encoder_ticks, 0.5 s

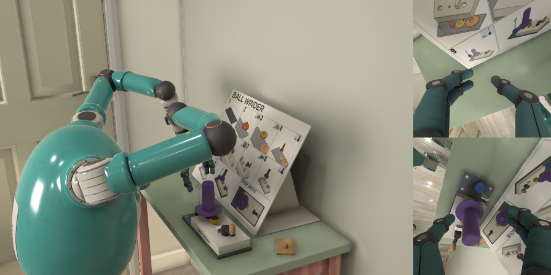R joints 110 38 -73 117 -87 93 -115, 360 2 1056, 26 -6 -97, 77 61 17, 95, tips 0 -58 146, 12 53 147, -12 54 147. L joints 98 95 -73 131 -87 81 -54, 393 299 1068, 31 5 -95, -38 -91 -17, 31, tips 0 25 146, 12 -23 147, -12 -23 147. Torso joints 481. Base. Camera -35 -1433 1722, 27 90 -33, 96 -29 -3
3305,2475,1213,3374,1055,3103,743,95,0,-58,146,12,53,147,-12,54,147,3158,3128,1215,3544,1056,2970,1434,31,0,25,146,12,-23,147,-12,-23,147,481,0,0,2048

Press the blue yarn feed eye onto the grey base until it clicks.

3372,2345,1153,3239,1103,3178,645,60,0,-44,146,12,30,147,-12,32,147,3157,3127,1213,3543,1055,2969,1434,30,0,24,146,12,-24,147,-12,-24,146,482,0,0,2048
